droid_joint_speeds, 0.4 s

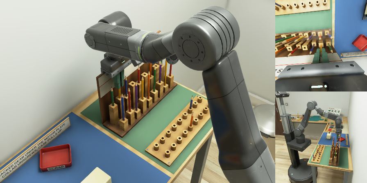R joints -9 40 66 0 74 -5, 633 25 169, 0 1 -100, -23 97 1, 6. Torso joints 456. Base. Camera -34 456 890, 57 -44 -69, -61 -79 -1

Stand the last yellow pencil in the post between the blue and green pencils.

[0.00, 0.03, 0.04, 0.00, -0.07, 0.00, 1.00, 0.000, 0.000, 0.000, 0.000]
